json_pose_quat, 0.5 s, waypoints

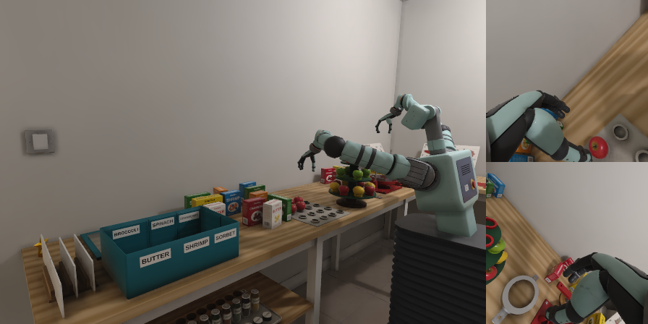R 455 -299 413, 0 0 -100, 100 0 0, 51, tips 12 7 104, 18 71 105, 4 71 105. L 646 177 212, -1 1 -100, -100 -3 1, 63, tips 13 -2 105, 18 -77 105, 4 -77 105. Base. Camera -306 1463 479, 75 -64 -15, -65 -76 1
{"right": {"position": [0.455, -0.299, 0.413], "rotation": [0.001, 0.706, 0.709, 0.001], "gripper": 0.051, "thumb": [0.012, 0.007, 0.104], "index": [0.018, 0.071, 0.105], "middle": [0.004, 0.071, 0.105]}, "left": {"position": [0.646, 0.177, 0.212], "rotation": [0.000, -0.718, 0.696, 0.006], "gripper": 0.063, "thumb": [0.013, -0.002, 0.105], "index": [0.018, -0.077, 0.105], "middle": [0.004, -0.077, 0.105]}, "base": [0.000, 0.000, 0.000]}

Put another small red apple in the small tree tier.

{"right": {"gripper": 0.052, "thumb": [0.012, 0.006, 0.104], "middle": [0.003, 0.071, 0.105]}, "left": {"position": [0.669, 0.213, 0.074], "rotation": [0.002, -0.709, 0.705, 0.000], "middle": [0.004, -0.078, 0.105]}}
